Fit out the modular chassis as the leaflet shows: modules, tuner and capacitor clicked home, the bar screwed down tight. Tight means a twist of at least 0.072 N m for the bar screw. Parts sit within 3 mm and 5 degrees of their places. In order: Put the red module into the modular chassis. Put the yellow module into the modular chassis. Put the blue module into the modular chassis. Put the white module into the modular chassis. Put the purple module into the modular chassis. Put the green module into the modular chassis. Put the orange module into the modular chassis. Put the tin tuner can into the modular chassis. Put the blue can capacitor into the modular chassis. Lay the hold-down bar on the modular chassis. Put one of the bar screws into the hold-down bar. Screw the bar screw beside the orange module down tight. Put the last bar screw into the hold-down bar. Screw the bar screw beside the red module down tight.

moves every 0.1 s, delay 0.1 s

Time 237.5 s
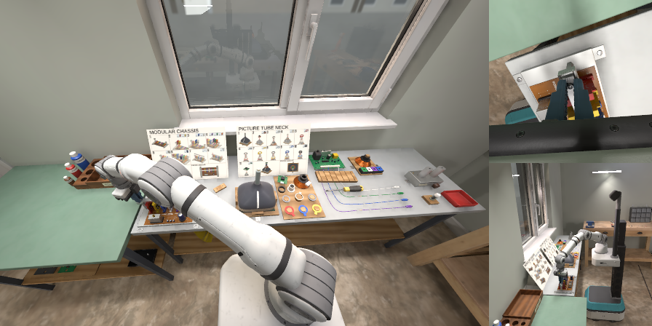C546 R376671353501600500537499593008e453580312

R499500501500559501500
R499500501500559501500
R499500501500559501500
R499500501500559501500
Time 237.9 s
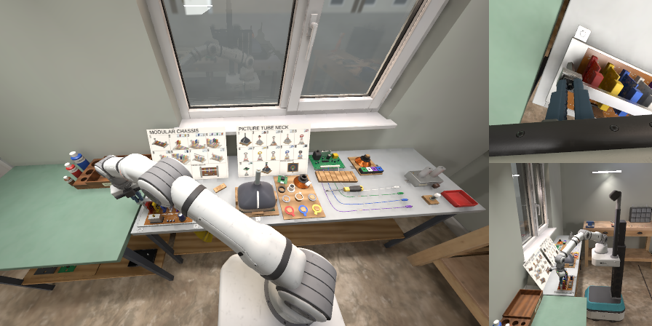C546 R376671353501600500594499535008e453580312

R499500501500559501500
R500500501500559501500
R500500501500559501500
R500500501500559501500
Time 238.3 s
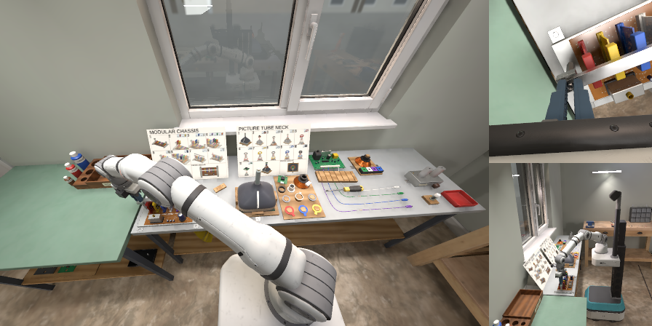C546 R376671353500600500589500455008e453580312

R500500501500558500500
R500500501500558500500
R500500501500559500500
R500500501501559501500
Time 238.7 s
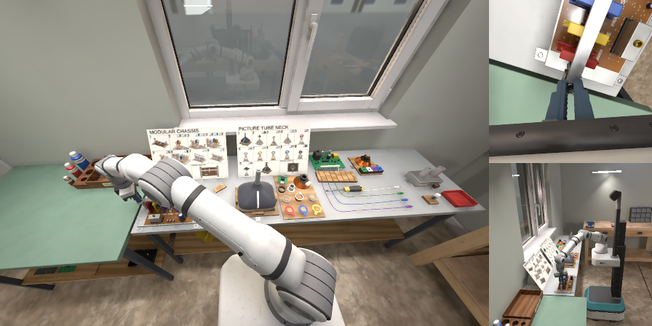C546 R376671353501600500527500404008e453580312

R500500501501555501500
R500500501500536500500
R500500501500515500500
hold
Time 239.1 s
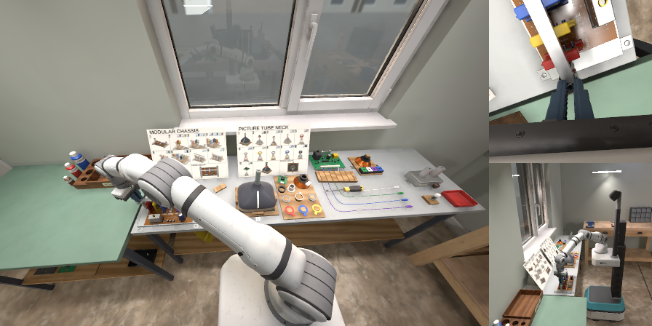C546 R376671353501600500475500403008e452580312

hold
R500500500501476500510
R500500500501453500507
R500500500500441500500
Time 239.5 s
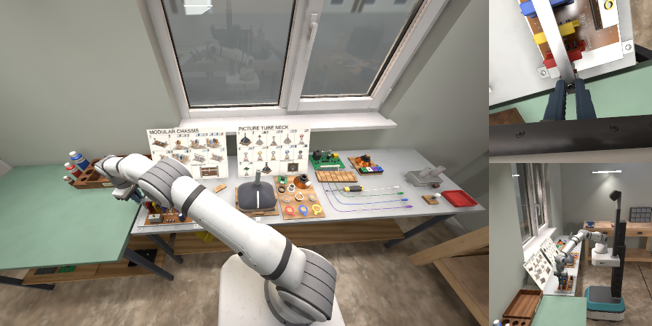C546 R376671353500600501505501400018e453580311

R500500500500441499500
R500500500500441499500
R500500500500441500500
R501500500500441500500
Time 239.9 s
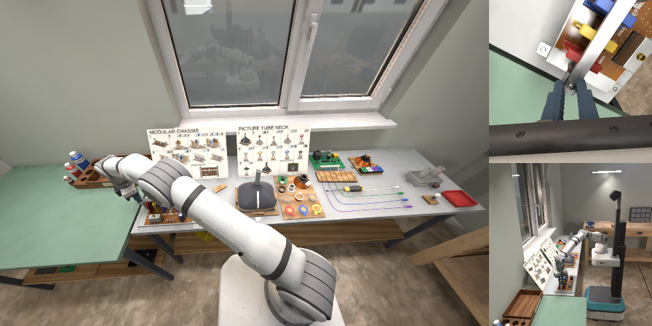C546 R376671353500600500577500437015e453580312

R501500500500442499500
R500500500500442499500
R499500500500441500500
R500500500500441500500
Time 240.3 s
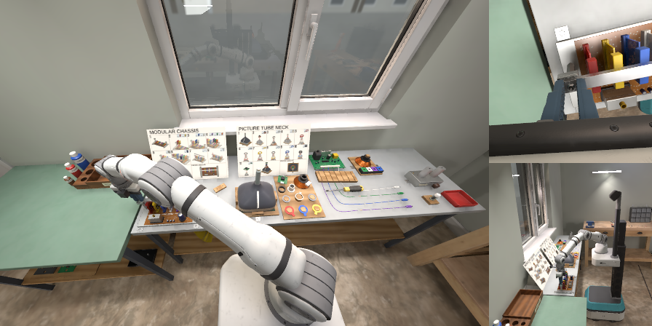C546 R376671354500600500599500514015e453580312

R501500500501441500500
R500500500501441499500
R500500500500441499500
R500500500500441499500
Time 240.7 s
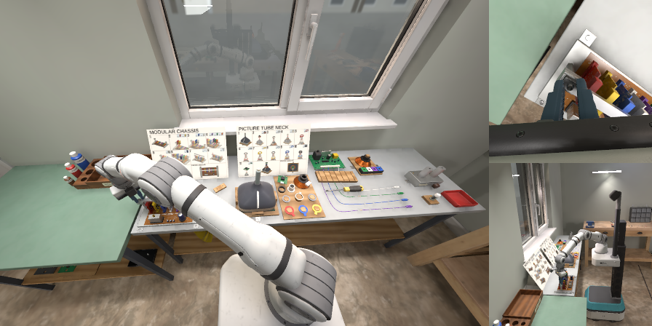C546 R376671353500600500556499583015e453580312

R500500500500441500500
R500500500500441500500
R500500500500442499500
R500500500501442499500
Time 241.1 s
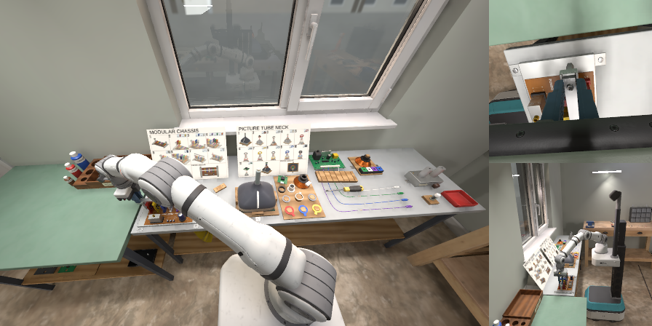C546 R376671354500600500477500597015e453580312

R500500500501441500500
R500500500500441500500
R501500500500441499500
R500500500500441499500
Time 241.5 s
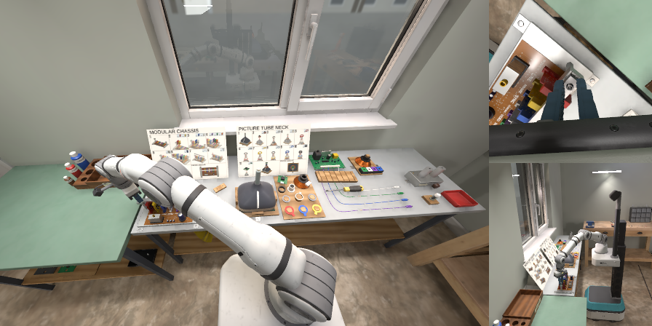C546 R376671354500600500413500549015e453580312

R500500500500441500500
R500500500500442500500
R500500500501442500500
R500500500501441500500
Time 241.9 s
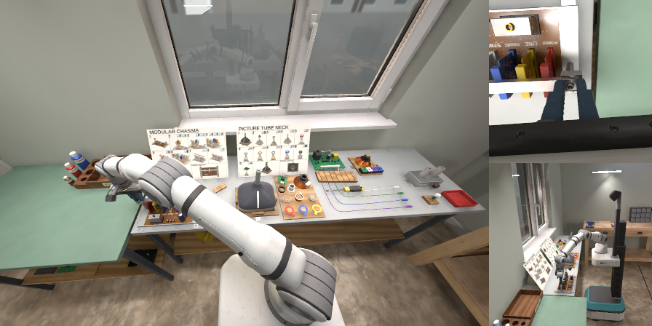C546 R376671353500600500405500469015e453580312

R500500500500445500500
R500500500500464499500
R500500500500485500500
hold
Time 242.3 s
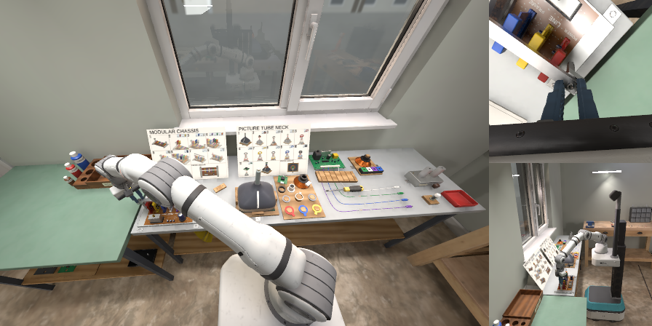C546 R376671353500600500434501425015e453580312

hold
R500500500500524500485
R500500500500547500500
R500500500500558500500
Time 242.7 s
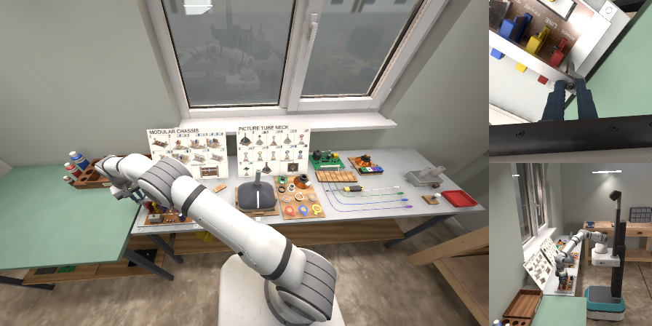C546 R376671353500600500414500449008e453580312

R500500500500558501500
R500500500500559501500
R500500500500559501500
R500500500500559500500
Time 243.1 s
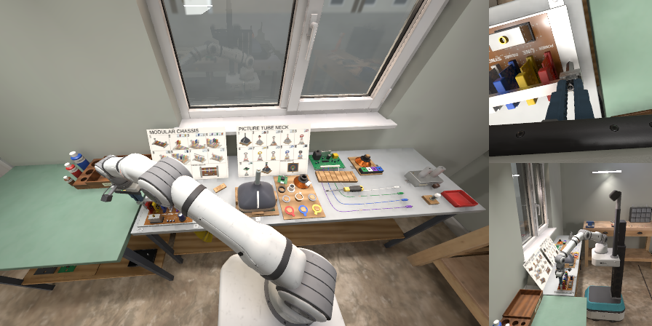C546 R376671354500600501404500529008e453580312

R499500500500559501500
R499500500500559501500
R499500500500559501500
R499500500500559501500
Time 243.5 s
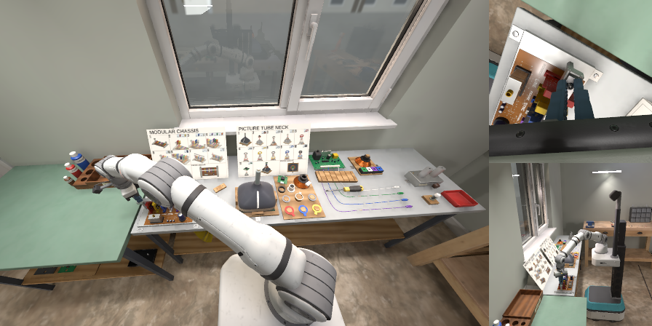C546 R376671353501600501457500590008e452580312

R499500500500559501500
R499500500500558501500
R499500501500558501500
R499500501500559501500
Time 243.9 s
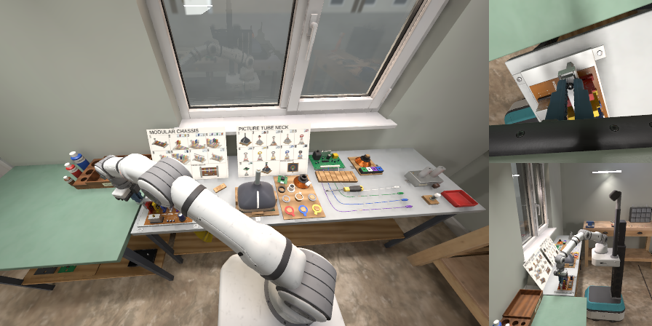C546 R376671353501600500537499593008e453580312

R499500501500559501500
R499500501500559501500
R499500501500559501500
R499500501500559501500
